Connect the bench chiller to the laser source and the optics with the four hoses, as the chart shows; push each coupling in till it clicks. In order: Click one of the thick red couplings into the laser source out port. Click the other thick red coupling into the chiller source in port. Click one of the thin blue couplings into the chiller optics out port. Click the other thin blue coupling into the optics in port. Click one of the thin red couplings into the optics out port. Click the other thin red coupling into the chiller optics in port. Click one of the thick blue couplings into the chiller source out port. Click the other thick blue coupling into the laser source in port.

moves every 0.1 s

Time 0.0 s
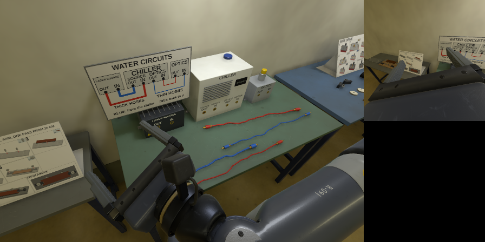C546 R467566293426507567564478574110e588555289

hold
B501497500
B503490500
B507480500
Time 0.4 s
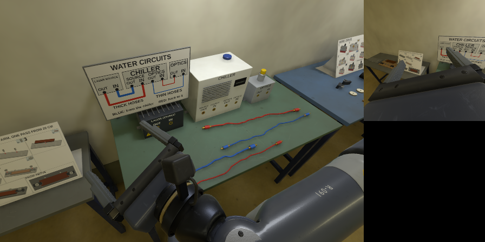C546 R467566293426507567564477573110e587555289

B511469500
B514461500
B516453500
B518447500
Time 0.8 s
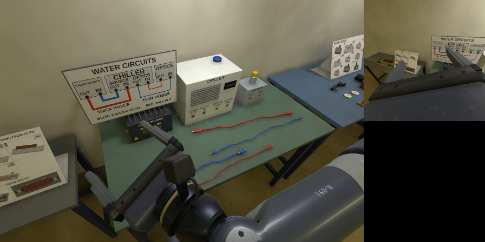C546 R467566293426507567564478573110e585555288

B519442500
B521439500
B522437501
B521438501
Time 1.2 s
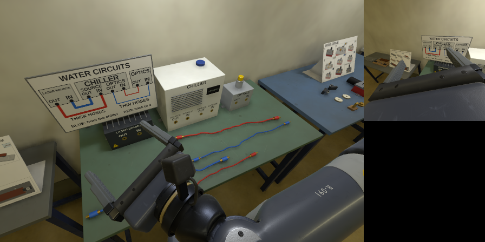C546 R467566293426507567564478574110e585555287

B521439500
B519445500
B517450500
B515456500
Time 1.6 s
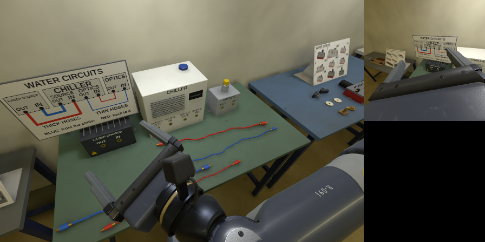C546 R467566293426507567564478574110e585555288

B512464500
B509473500
B506483500
B503492500
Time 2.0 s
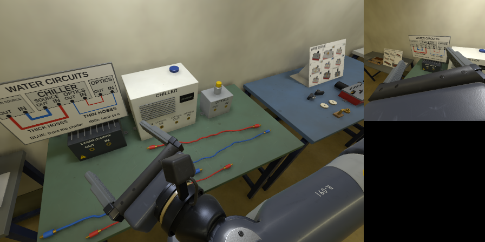C546 R467566293426507567564478574110e587555288

hold
hold
R497505504500498499460
R496510509500497499460
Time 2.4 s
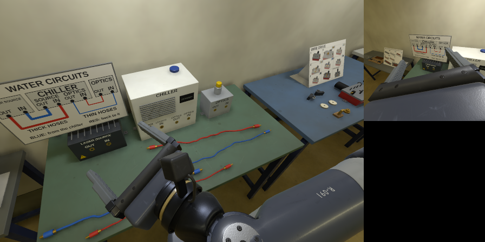C546 R466567295425508565562477575101e590555286

R497514513499497499460
R497516515499497498460
R498518517499497497460
R499520519498497496460
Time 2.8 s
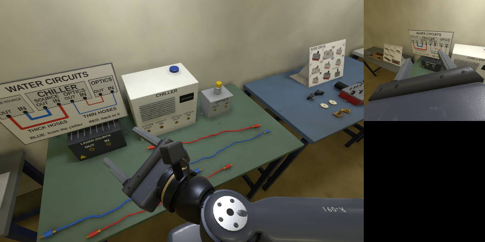C546 R465575302422512562558476578065e594556260

R500522519498498496465
R499525519497498495500
R498530519495497494500
R497533518494496494500
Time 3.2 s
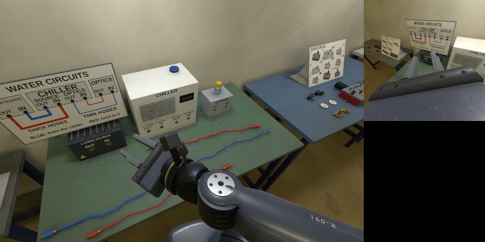C546 R464587310421521558554477581035e581551234

R497538517492494493500
R497541516490492493500
R497546516488491493500
R496547517487490493500
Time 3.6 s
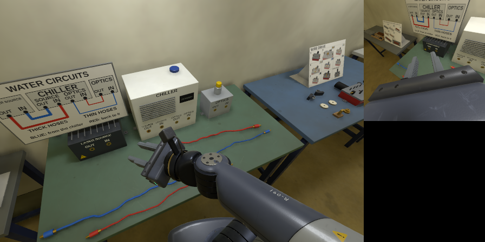C546 R463605318418538544541485590035e555539231

R497549520487489492500
R499548522488489493500
R501547525490489494500
R502545528492489494500
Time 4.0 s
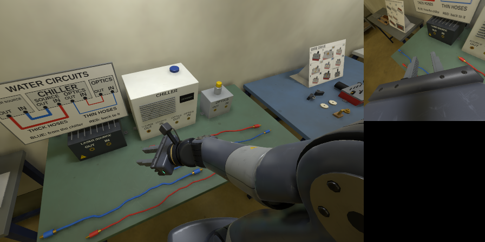C546 R463626328417552522525497597035e532530260

R502543531494489494500
R503541532496490495500
R504540534498491495500
R505538535499491496500
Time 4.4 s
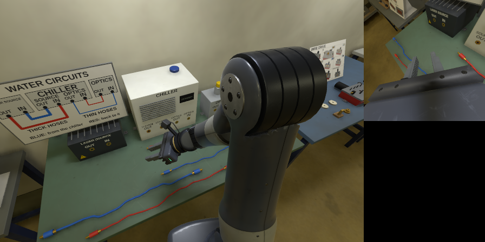C546 R464645342419558506509502600035e523535294

R505538535500491496500
R505538535501491496500
R505538535501490497500
R505538536501490497500
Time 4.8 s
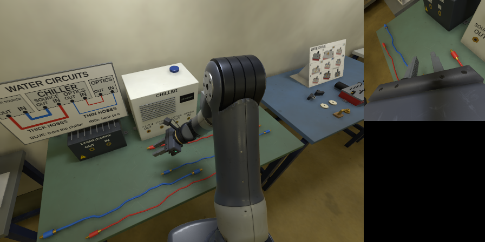C546 R466662358422562494494501600035e520549318

R505538535501491497500
R506537533501491498500
R507539533501490498500
R506539531501490498500
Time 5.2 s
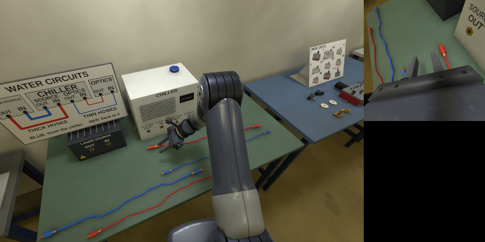C546 R469680373426565483478501598035e520567335

R505533525501491499500
R505523518501494499500
R503511509
hold
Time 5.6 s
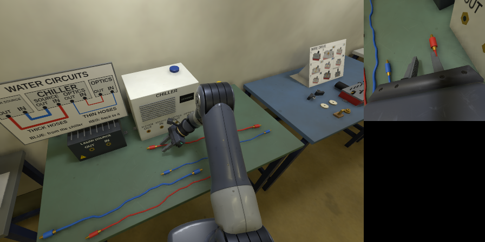C546 R470689379428566478471501596035e520580343

hold
hold
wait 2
R501498499
hold
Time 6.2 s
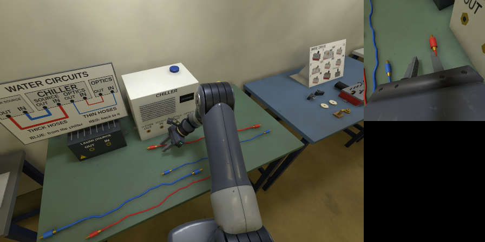C546 R470688379428566478471500596035e520580343

hold
R501499499
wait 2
R492500502
R484501504500501501500
R480502506
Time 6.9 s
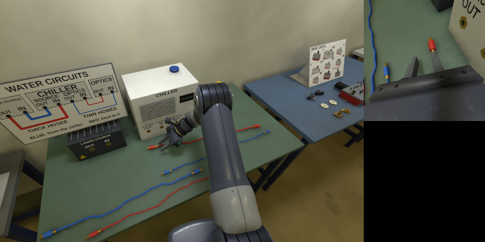C546 R467689380428566479472500596035e518581344

R481502506500502500500
R481502506501502500500
R482502505
R487504503500501500500
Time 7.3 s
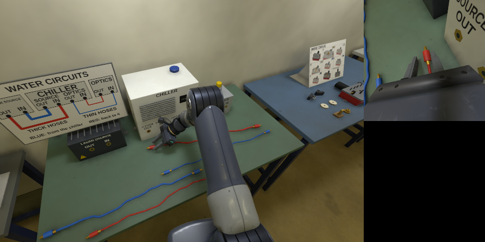C546 R458690383427566480474500596035e513584344

R494507500
R498505498
hold
hold
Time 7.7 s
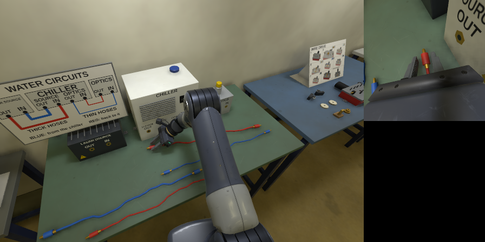C546 R456692383427566480474500597035e511585344

hold
R502500500
R502503501501501501500
R501504501
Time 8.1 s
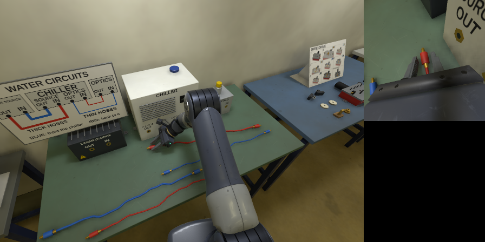C546 R457693384427565482475499597035e512586345

R501504500
R500504499
R500505499
R501505499
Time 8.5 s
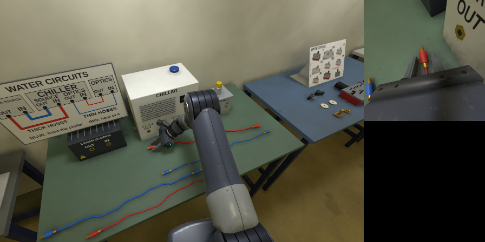C546 R456695384426565482475499597035e511588346

R501499499
hold
hold
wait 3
R501499499
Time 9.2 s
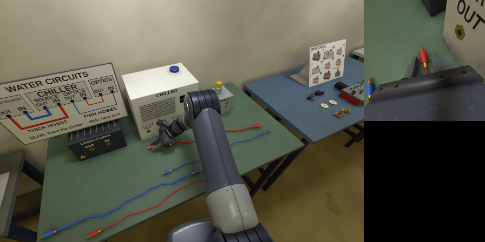C546 R457695384427565482475499597035e512587345

R501499499500500500465
hold
hold
hold
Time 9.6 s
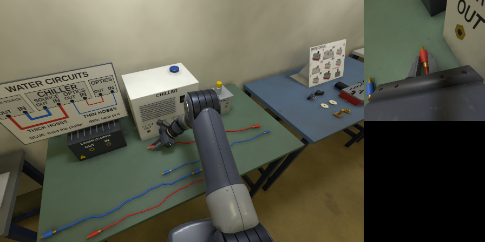C546 R457695384427565482475499597020e512587345

R501497500
R501488499
R501478499
R501469499
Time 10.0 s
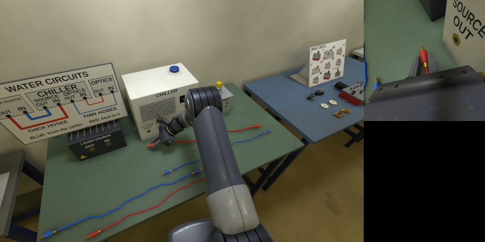C546 R457688384427565482475499597020e512584344

R501467499
R501478499
R500492499
R500499499
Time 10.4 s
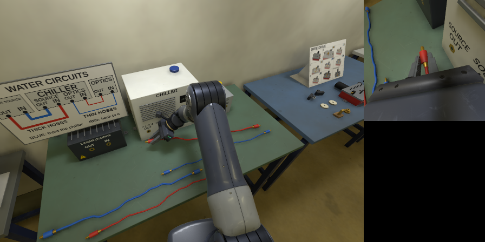C546 R457681384427565482475500597020e513577341

hold
hold
hold
R493499495499504499500
R485499491499509498500
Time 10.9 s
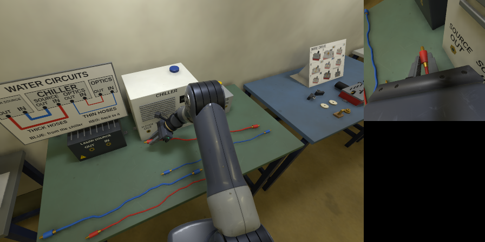C546 R454681382427566484479501598020e512577340

R478498487499513497500
R474498484498516497500
R472499483497517496500
R473499483498517495500
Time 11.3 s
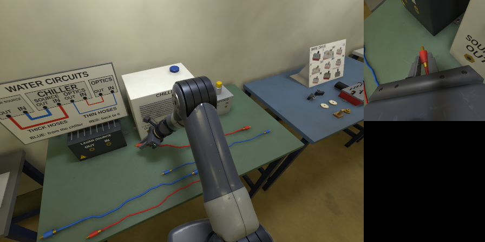C546 R443681376428570499503505600020e504570334

R474499483498517495500
R475499483498516495500
R475499484499516495500
R475498484499516495500
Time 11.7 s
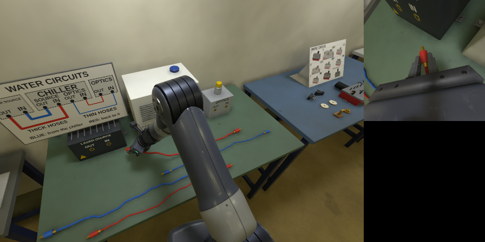C546 R431681370436575514528506596020e494565324

R476498484500517495500
R476498485501517496500
R476498485501517496500
R477499486502517497500
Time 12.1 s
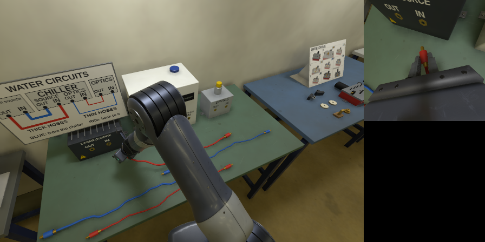C546 R420681363447579530552503585020e484562314

R476498485503517498500
R477498485503517498500
R476497486505517500500
R475497486506516501500
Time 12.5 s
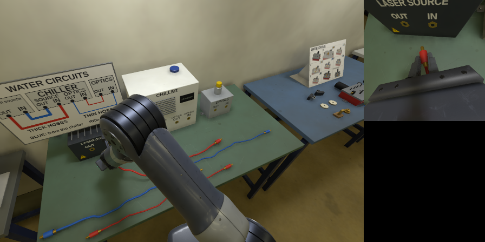C546 R409681357458578547572497569020e474563304

R473497487506516503500
R472498490506516504500
R471499497506515506500
R472500504506514507500
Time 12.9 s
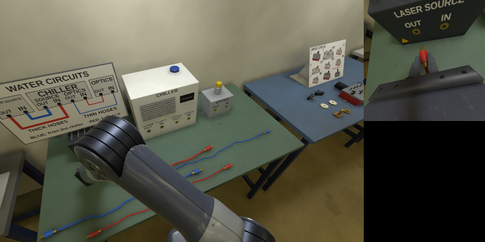C546 R396680355466570563586497550020e464569297

R480501510505512506500
R489501512504508504500
R496500508502504502500
hold
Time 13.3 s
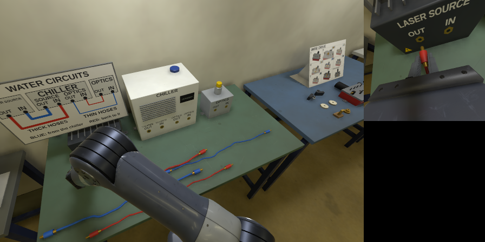C546 R392681359470566569591499541020e459576296

hold
hold
R499499503
R497499507
R497499508
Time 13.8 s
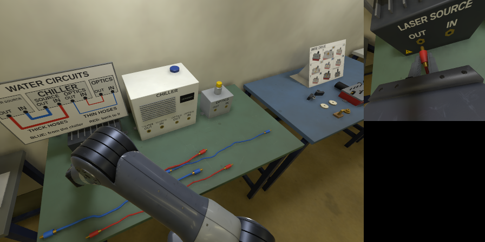C546 R391681361470566569591499541020e459577297

R497499507
R497499507
R498499506
R498499506
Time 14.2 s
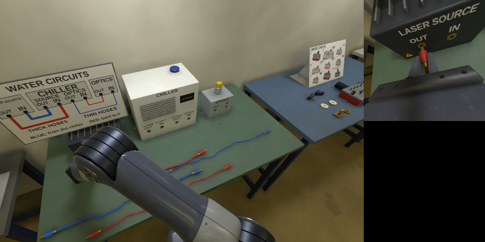C546 R389681364470566569591499541020e458579298

R498499507
R498499507
R498499507
R497498509
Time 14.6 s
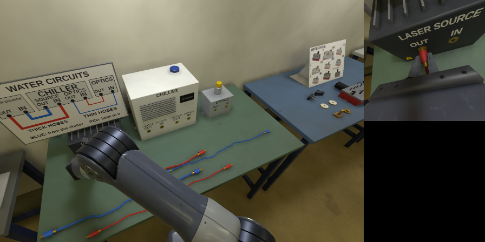C546 R388681367470566569591499541020e458580300

R496498511
R496498511
R495498513
R495498512
